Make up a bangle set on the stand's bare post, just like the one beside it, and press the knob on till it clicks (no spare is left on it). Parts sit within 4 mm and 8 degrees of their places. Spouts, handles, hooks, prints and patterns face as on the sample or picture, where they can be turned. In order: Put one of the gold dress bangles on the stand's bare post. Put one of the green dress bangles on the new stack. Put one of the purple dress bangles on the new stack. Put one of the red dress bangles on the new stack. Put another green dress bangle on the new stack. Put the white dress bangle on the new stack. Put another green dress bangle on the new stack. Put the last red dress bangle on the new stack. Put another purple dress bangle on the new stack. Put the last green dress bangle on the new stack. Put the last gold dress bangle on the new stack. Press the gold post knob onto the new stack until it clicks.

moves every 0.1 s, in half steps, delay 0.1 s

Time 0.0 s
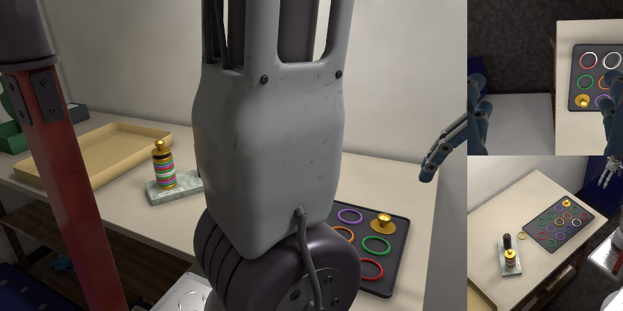C527 R581569348501600500414500551126t518426647i518574647m482574647r482426647e508458312

hold
B500503500
B500512500
B500525500
B500538500
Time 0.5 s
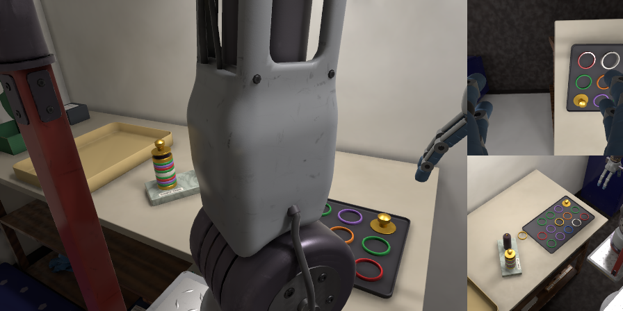C527 R578569350500600500414500551126t518426647i518574647m482574647r482426647e505458314

B500549500
B500558500
B500565500
B500569500
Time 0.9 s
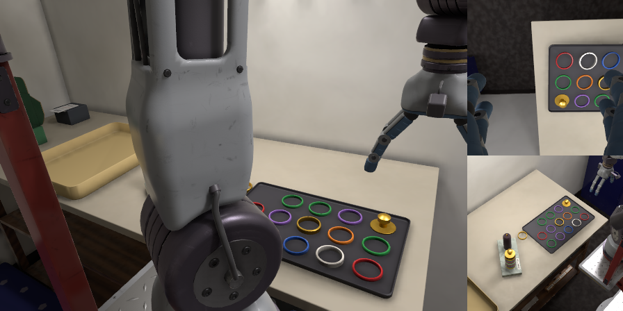C527 R562569360501600500414500551126t518426647i518574647m482574647r482426647e492458322

B500571500
B500570500
B500567500
B500561500
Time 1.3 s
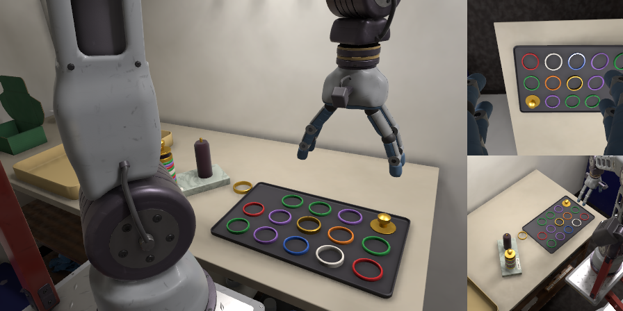C527 R535569376501600500414500551126t518426647i518574647m482574647r482426647e462458340

B500554500
B500544500
B500533500
B500520500
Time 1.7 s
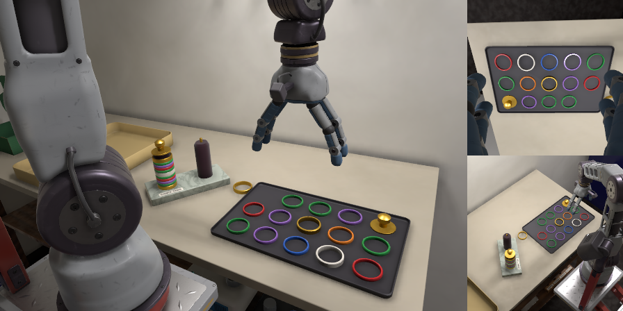C527 R520569385501600500414501551126t518426647i518574647m482574647r482426647e449458348

hold
hold
hold
hold
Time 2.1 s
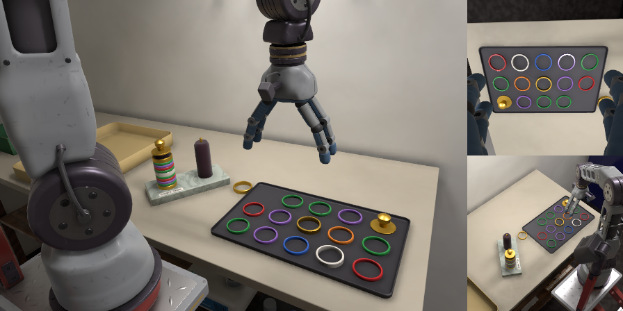C527 R518569386501600500414501551126t518426647i518574647m482574647r482426647e444458351

hold
R505508507495504504500t500501500
R511520515490508507500t500504500i500496500m500496500r500504500
R519534524483514512500t500507500i500493500m500493500r500507500
R522540530479520516500t500509500i500490500m500490500r500510500
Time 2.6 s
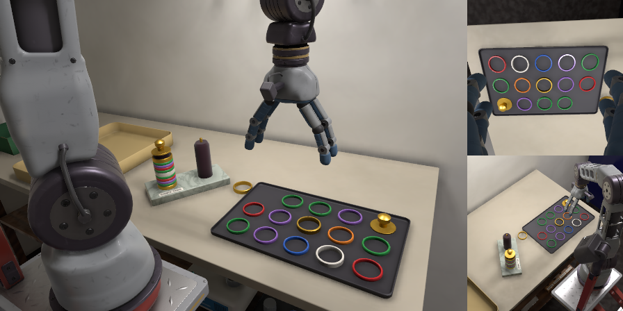C527 R519570388498600497416500554126t518428647i518573647m482573647r482427647e448458353

R525546533476524519500t500510500i500490500m500490500r500510500
R523544532476524519500t500509500i500489500m500489500r500511500
R521542528477524521500t500507500i500489500m500489500r500511500
R519540524477524523500t500505500i500489500m500489500r500511500
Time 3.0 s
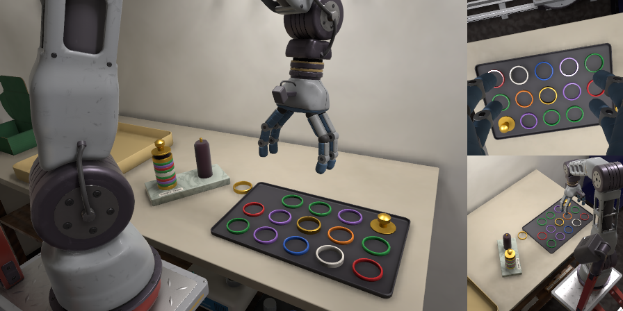C527 R522579393485597483425500566104t518440647i518560647m482560647r482440647e466463364

R519540522477524523500t500505500i500489500m500489500r500511500
R517540523480524524500t500506500i500489500m500489500r500511500
R517540523481526526500t500508500i500490500m500490500r500510500
R518540521481526526500t500508500i500496500m500496500r500504500
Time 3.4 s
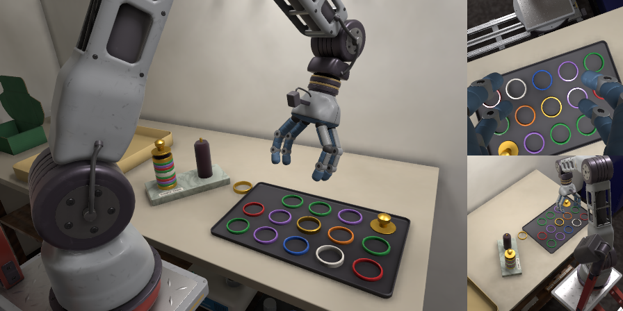C527 R526587399463589472438500579081t518448647i518545647m482545647r482455647e488475378

R517540519483524527500t500509500i500496500m500496500r500504500
R514540518483524527500t500498500
R514542518484524529500t500499500i500493499m500493499r500507499
R514546518486524528500t500501500i500499500m500499500r500501500
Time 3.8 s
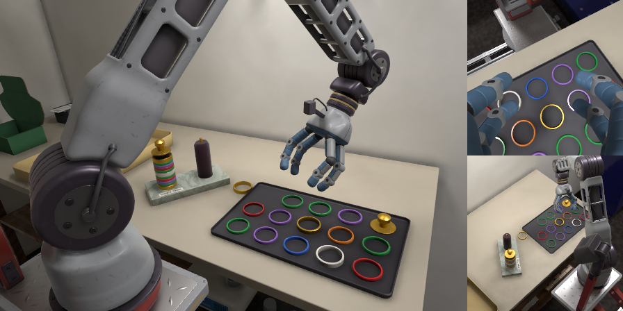C527 R528594402445578469451500587069t518456647i518540647m482540647r482460647e500485384

R516550517489526529500t500504500i500501500m500501500r500499500
R515552515489526529500t500504499
R515556513491524530500t500500499i500501500m500501500r500499500
R511554510492520527500t500503499i500495499m500495499r500505499
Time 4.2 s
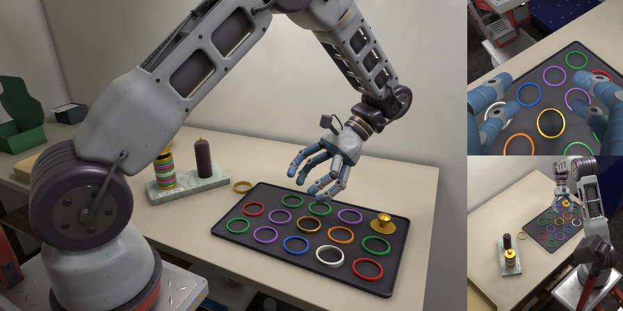C527 R531604406424560475469500595066t518458647i518539647m482539647r482461647e518507389

R508546508495514519500t500502500i500501500m500501500r500499500
R504532505498510510500t500503501i500498500m500498500r500502500
R501516502i500503500m500503500r500497500
Rt500501500
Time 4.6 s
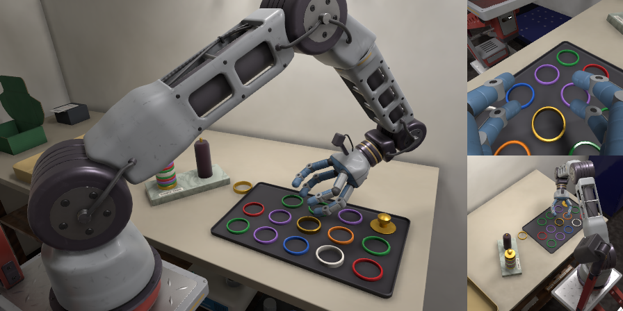C527 R532612407415550481478500598062t518460647i518538647m482538647r482462647e524517389

R500502500
hold
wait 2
R499508503
R498520505
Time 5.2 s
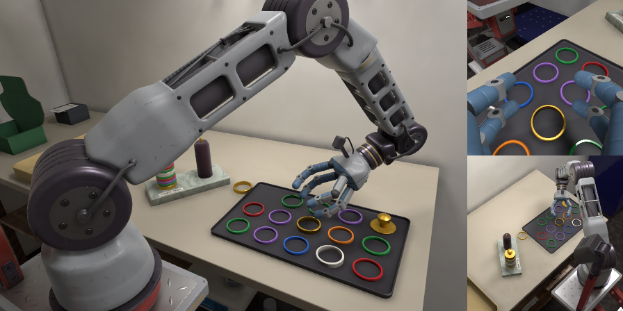C527 R532613407416550481478500598064t518460646i518540646m482540646r482460646e524517389

R498538505
R499548503
R498550501
R500542500
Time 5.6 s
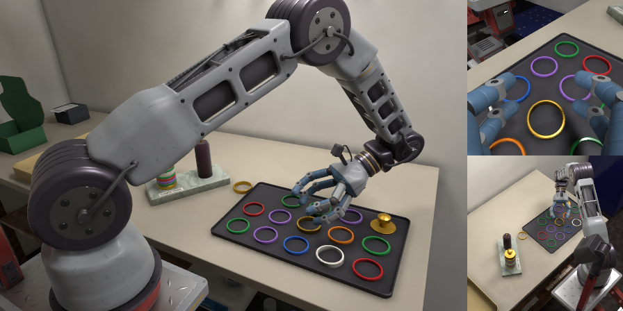C527 R532619408416550481478500598064t518460646i518540646m482540646r482460646e525521390

R500528500500500500500
R500518500
hold
hold
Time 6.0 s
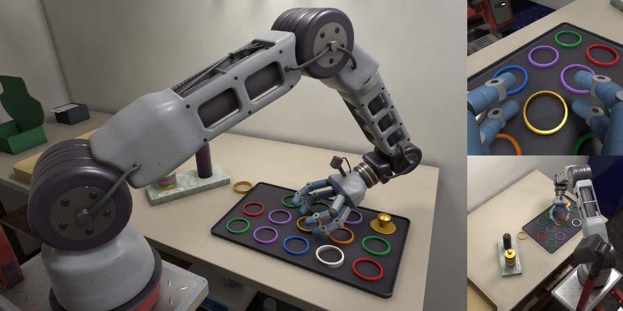C527 R532625408415550481478500598064t518460646i518540646m482540646r482460646e527526391

hold
hold
R500504500
R500508500
R500512500
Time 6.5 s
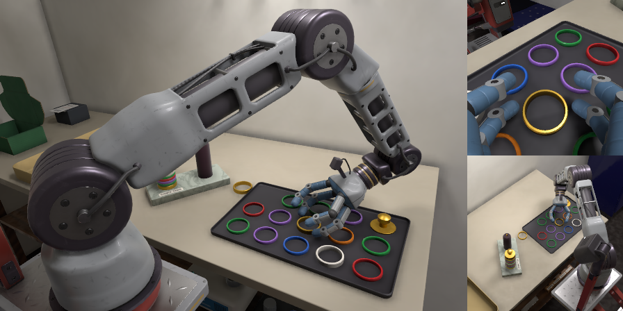C527 R532626408415550481478500598064t518460646i518540646m482540646r482460646e527526392

R500512500
R500512500
R500500500
hold
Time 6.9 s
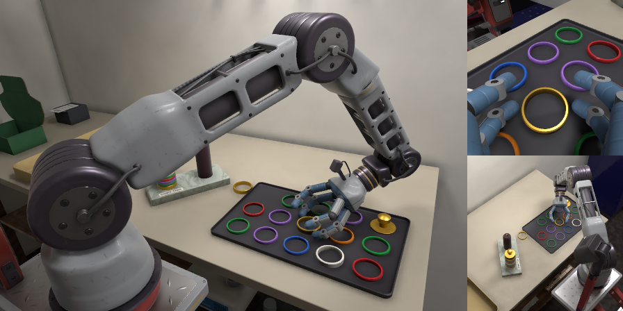C527 R532627408415550481478500598064t518460646i518540646m482540646r482460646e528527392

hold
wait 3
R502502499t500501500i500499500m500498500r500502500
R502504499t500505500i500495500m500495500r500505500
hold
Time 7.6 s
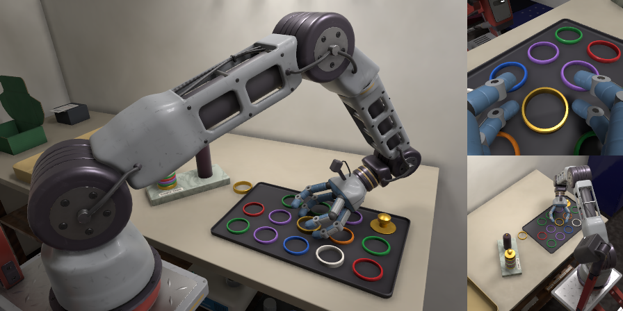C527 R532627408415550481478500598061t518462646i518539646m482540646r482461646e528527392

Rt500505500i500495500r500505500
Rm500495500r500505500
Ri500498500
Rm500495500r500504500
Rt500503500i500495500r500505500
Rt500504499i500494499m500494499r500505499
Rr500506499
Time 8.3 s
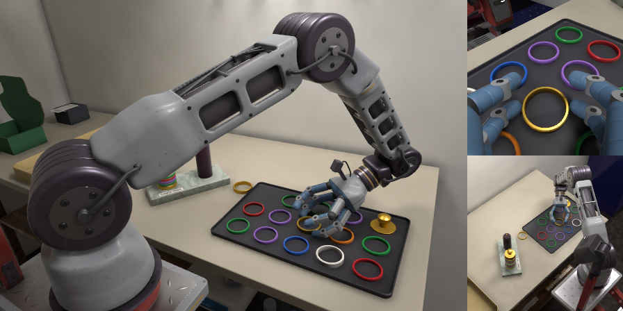C527 R532627408415550481478500598050t518467647i518533647m482537646r482464647e528527392

Rt500498500i500503500m500496500r500502500
R500502500i500504501r500502501
R500500500m500496501
R498488501
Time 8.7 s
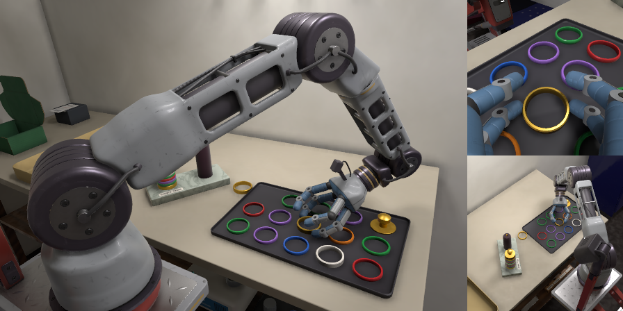C527 R532627408415550481478500598048t518468646i518532646m482536646r482465646e528527392

R496470502m500496500
R489442509m500496500r500503500
R478418520
R463406536
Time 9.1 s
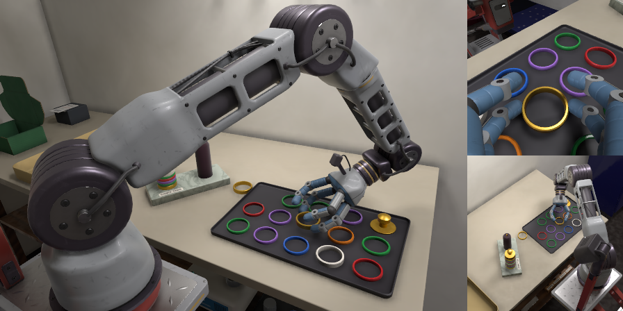C527 R531620409416550481478500598050t518467646i518533647m482534647r482465647e524519391

R454410549m500496499r500504499
R442420558r500505499
R434428564
R429438568m500496499r500505499
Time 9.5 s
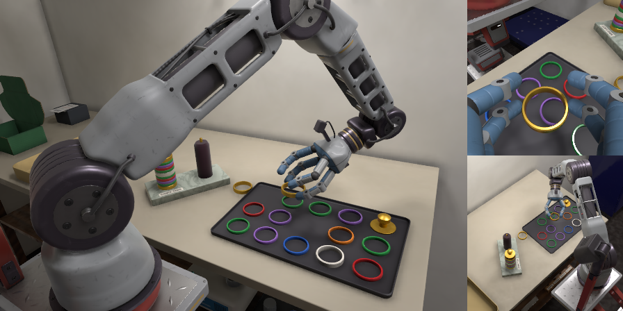C527 R522604418416550481478500598050t518467646i518533647m482534647r482465647e516509394

R426446571
R424454575m500495499r500505499
R423458578r500505499
R421466578498500501500
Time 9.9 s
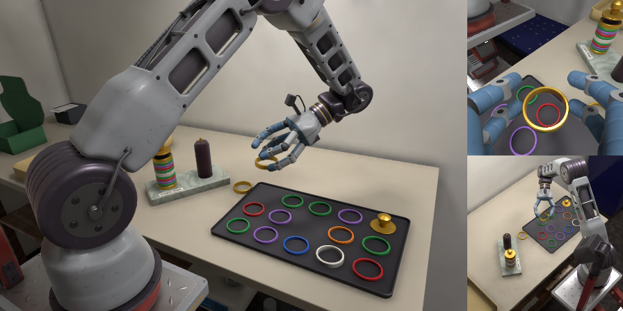C527 R508593432416550481478500597050t518467646i518533647m482534647r482466647e505500400

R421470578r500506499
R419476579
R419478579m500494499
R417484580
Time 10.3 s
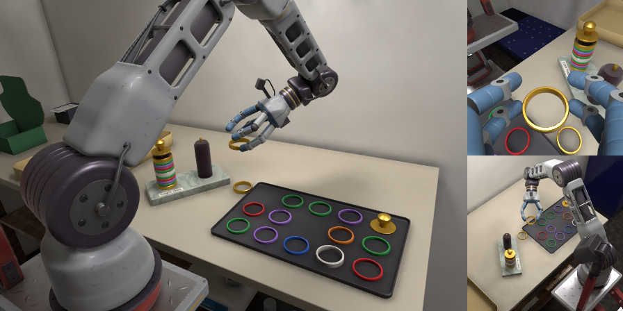C527 R491587447416550480477501597050t518467646i518533647m482534647r482466647e494496407

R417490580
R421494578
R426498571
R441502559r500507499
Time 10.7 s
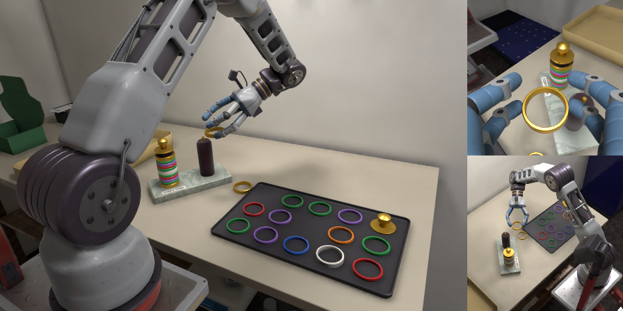C527 R473584465416550480477501597050t518467646i518533647m482534647r482466647e483496416

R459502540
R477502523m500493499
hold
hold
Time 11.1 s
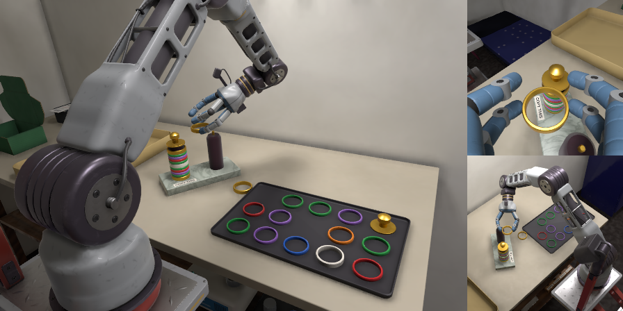C527 R465584472416550480477501597050t518467646i518533647m482534647r482466647e480497419

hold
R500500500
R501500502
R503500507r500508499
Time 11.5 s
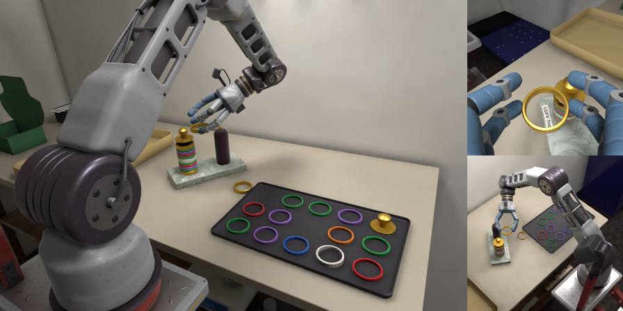C527 R465584472416550480478500597050t518467646i518533647m482534647r482466647e480497419

R508500514m500492499
R518500527
R529500542
R538502558
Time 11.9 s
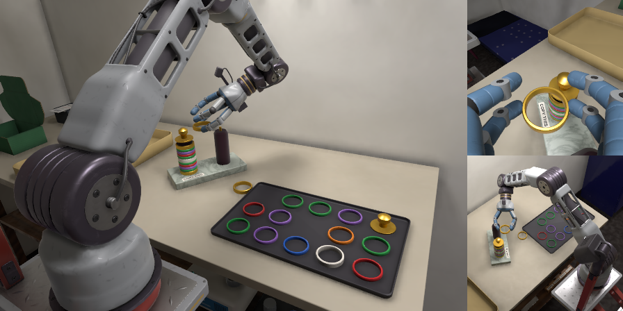C527 R468584476416550480478501597050t518467646i518533647m482534647r482466647e481500420

R542502567
R541502563
R534500553
R525500537
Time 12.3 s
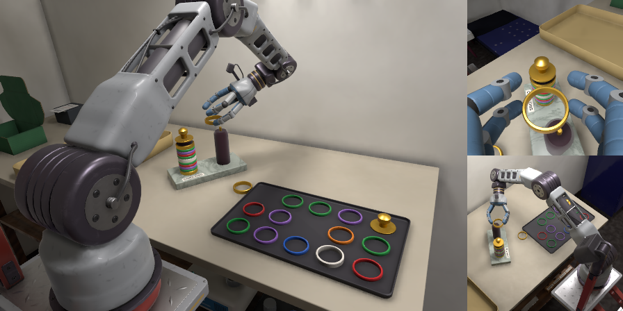C527 R475585488416550480477501597050t518467646i518533647m482534647r482466647e485511427

R515500524
R507500510m500491499
Rr500509499
hold
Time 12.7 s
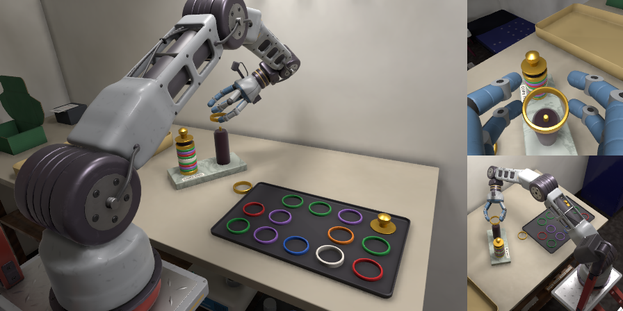C527 R478584493416550480478501597050t518467646i518533647m482534647r482466647e487518430

hold
R500508500r500509498
R500516500502500499500
R500534500
R499546498m500491498
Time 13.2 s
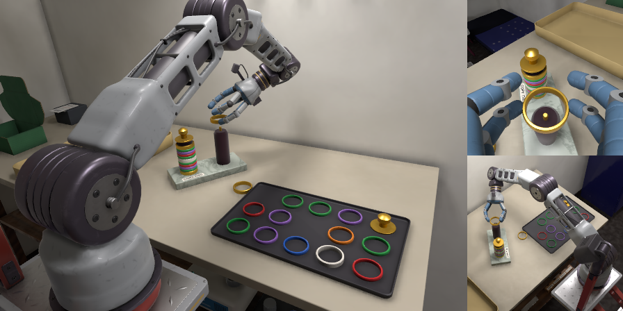C527 R478587493416550481478500597050t518467646i518533647m482534647r482466647e487518430

R500564500
R500574500m500490498
R500582500
R499580498
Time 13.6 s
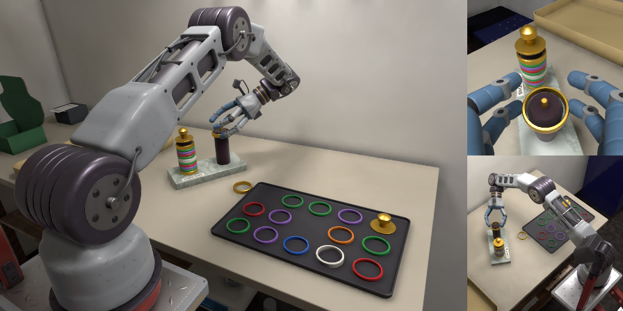C527 R478602493416550481478500597050t518467646i518533647m482534647r482466646e489526433

R500578500
R500576500
R500568500
R500554500
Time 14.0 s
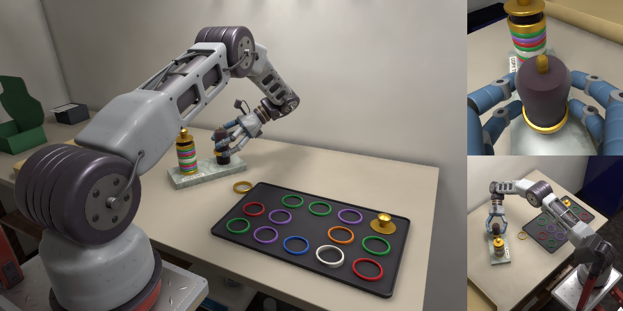C527 R478615492416550481477500597050t518467646i518533647m482534647r482466646e490533435

R500536500r500510498
R500522500
R500510500
Rm500490498r500510499
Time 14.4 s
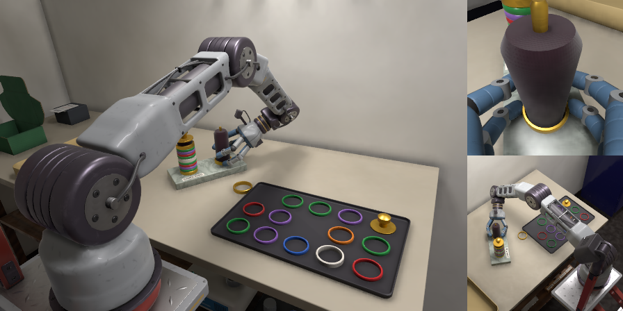C527 R478622493416550481478500597050t518467646i518533647m482534647r482466646e491539436

hold
hold
Rt500496500i500504500m500494499r500506499
Rt500495500i500505500m500495499r500505499
Rm500496499r500504499
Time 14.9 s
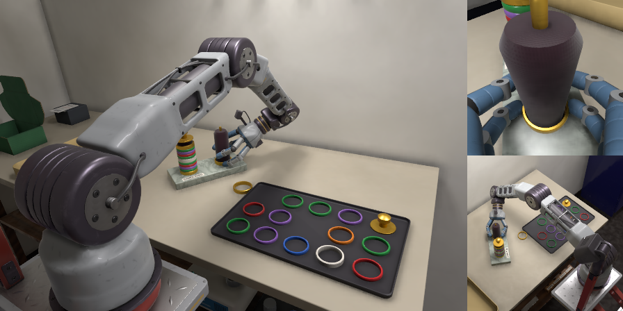C527 R478622493416550481478500597051t518466646i518534647m482534646r482466647e491539437

Rm500497499r500504499
Rr500503499
Rm500498499r500502499
Rm500498500
Rm500499500r500502500
Rm500500501r500501500
hold
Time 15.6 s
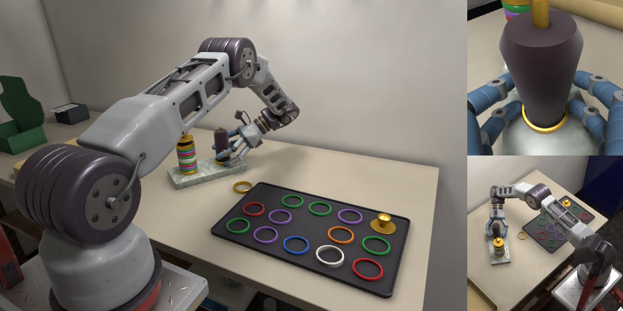C527 R478622492416550481478500597059t518462646i518538647m482534646r482465646e491539436

Rm500501500r500501500
R500498500t500499500i500501500m500503500r500499500
R500484500t500498500i500502500m500505500r500497500
R500464500m500505500
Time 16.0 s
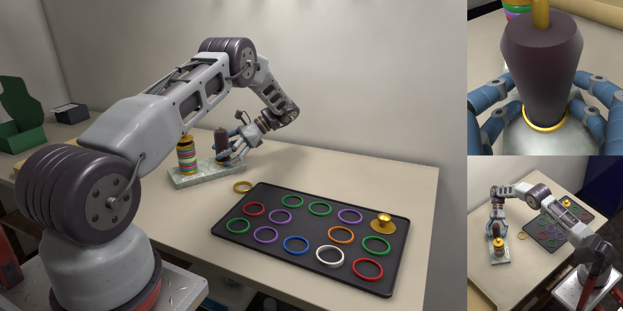C527 R478621492416550481478500597061t518462646i518538647m482537646r482464646e491539436

R500430500r500497500
R500404500
R500386500
R501384497
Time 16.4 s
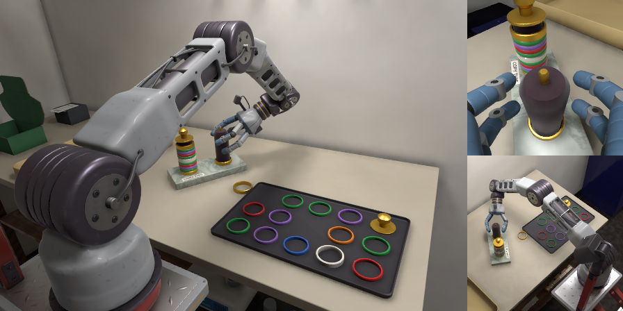C527 R478604492416550481478500597063t518461646i518539647m482540646r482461646e489527433

R502390484
R506406463
R511446430
R514484402
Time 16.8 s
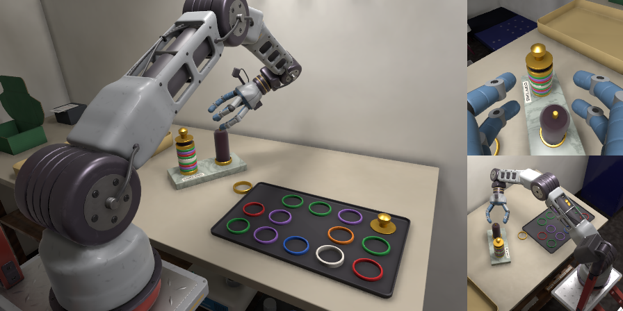C527 R479587488416551481478500598063t518461646i518539647m482540646r482461646e487516428

R516514386
R515526384
R516536386
R515538389
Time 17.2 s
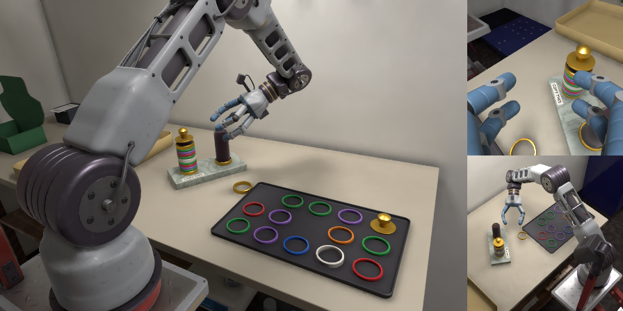C527 R482591463415550481478500598063t518461646i518539647m482540646r482461646e490501415

R515542391
R514544391
R514548393
R514550393
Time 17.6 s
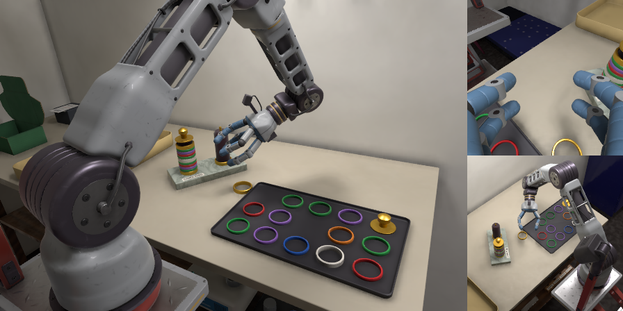C527 R485599441415550481478499598063t518461646i518539647m482540646r482461646e495498407

R515556395
R514556398
R512558407
R510554419
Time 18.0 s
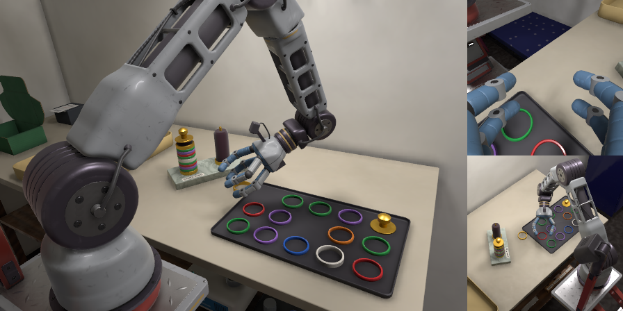C527 R488611421415550481478500598063t518461646i518539647m482540646r482461646e503499401

R507544442
R506530463
hold
R500504496
